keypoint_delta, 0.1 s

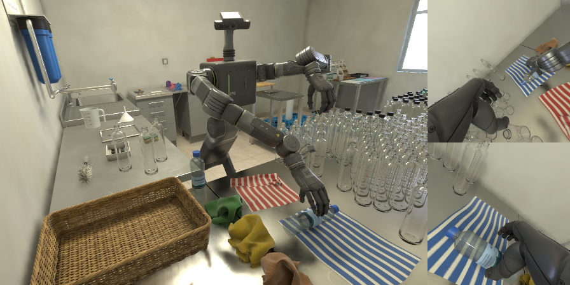R 325 518 653, 6 99 -13, 42 -14 -90, 79, tips 15 -1 125, 21 94 125, 4 94 125, -13 94 122, -28 97 106. L 415 242 922, 0 100 0, -38 0 93, 45, tips 15 -17 124, 21 -77 125, 4 -77 125, -13 -77 121, -28 -79 110. Base. Camera 604, -2 38 93, 100 4 0

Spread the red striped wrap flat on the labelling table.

R474484508508498499498503512t500503500i500497500m500497500r500498500l500499501 L500500500t500500500i500500500m500500500r500500500l500500500 B500500500
